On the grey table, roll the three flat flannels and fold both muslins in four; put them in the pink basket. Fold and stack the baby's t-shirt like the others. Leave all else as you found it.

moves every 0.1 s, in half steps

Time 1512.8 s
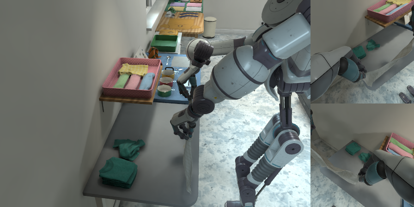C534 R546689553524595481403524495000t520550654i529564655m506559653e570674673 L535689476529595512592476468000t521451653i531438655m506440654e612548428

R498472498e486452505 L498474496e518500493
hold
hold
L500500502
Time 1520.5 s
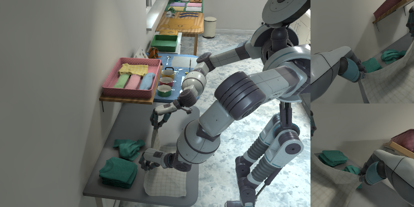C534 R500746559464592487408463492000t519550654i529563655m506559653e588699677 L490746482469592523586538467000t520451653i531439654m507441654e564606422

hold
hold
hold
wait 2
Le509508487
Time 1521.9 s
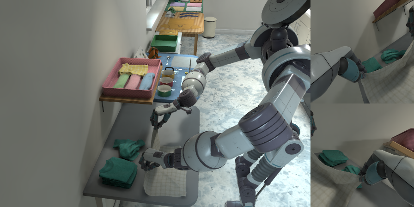C534 R500747560464592487408463492000t519550654i529563655m506559653e588699677 L490746482469592523587537466000t520451653i531439654m507441654e580622404

Le542544469
Le534542476
Le536542475
Le533538480
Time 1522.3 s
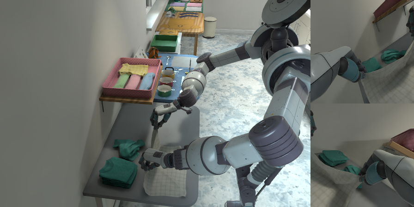C534 R500746560464592487408463492000t519550654i529563655m506559653e588699677 L490746482469592523587537466000t520451653i531439654m507441654e587631399

L500498498e529538484
Le525530486
L502502500500500500500
L500498500
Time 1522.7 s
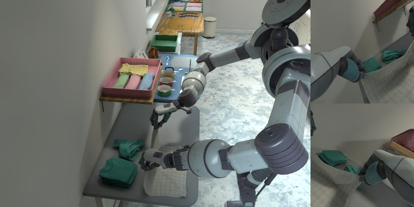C534 R500746559464592487408463492000t519550654i529563655m506559653e588699677 L490746482469592523587537466000t520451653i531439654m507441654e592636396

hold
hold
hold
hold
hold
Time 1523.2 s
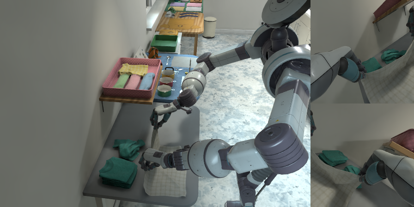C534 R500746560464592487408463492000t519550654i529563655m506559653e588699677 L490746482469592523586537466000t520451653i531439654m507441654e592636396

R510504497500500502500 L510506497
R520510495500500504500 L520510497
R528516494500500504500e512514501 L528514494
R528514494500500504500e512512501 L526512494502500500500e512500495
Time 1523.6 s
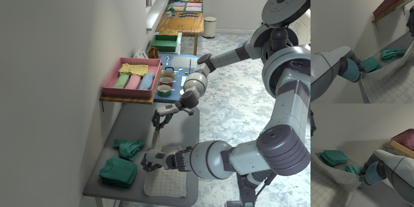C534 R503748559462592487408461492000t519550654i529563655m506559653e590701677 L493748481469592523586537466000t520451653i531439654m507441654e594637395

R528514494500500504500e512514499 L526514494e510498495
R528514494500500504500e514518497 L526514494e510498495
R526516494500502504500e514518497 L528516494e512502495
R526514494500502504500 L524512494e510500495
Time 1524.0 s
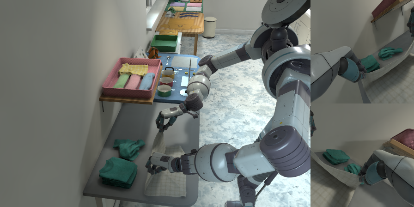C534 R509751558460591487409458492000t519550654i529563655m506559653e593704677 L498751480469592524587537467000t520451653i531439654m507441654e596637394

R528514492500500504500 L526514494e510500495
R528518494502500504500 L526516494e510502495
R526518494502500504500 L526516494e502498500
R526520494502500504500 L526520494502500498500e496494502
